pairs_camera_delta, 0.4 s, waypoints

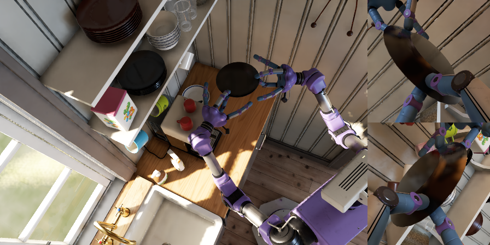R 358 -215 1324, -100 -1 1, 0 -43 -90, 5, tips 0 -13 175, 116 0 177, 0 12 178, -129 0 171. L 212 -136 1319, 53 -81 25, 17 40 90, 0, tips 0 7 177, 116 0 177, 0 -11 178, -121 0 175. Camera 2530, -15 -42 -89

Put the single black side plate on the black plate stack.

R: position x=+44 y=+1 z=+5 grip=+2 thumb thumb_x=+0 thumb_y=-1 thumb_z=+1 index index_x=+3 index_y=+0 index_z=-1 middle middle_x=+0 middle_y=+2 middle_z=+0 ring ring_x=-2 ring_y=+0 ring_z=-1 | L: position x=+1 y=+0 z=-1 rotation rx=+0.5 ry=+0.2 rz=-0.1 thumb thumb_x=+0 thumb_y=-18 thumb_z=-12 index index_x=-1 index_y=+0 index_z=+0 middle middle_x=-1 middle_y=+32 middle_z=-24 ring ring_x=+4 ring_y=+0 ring_z=+1
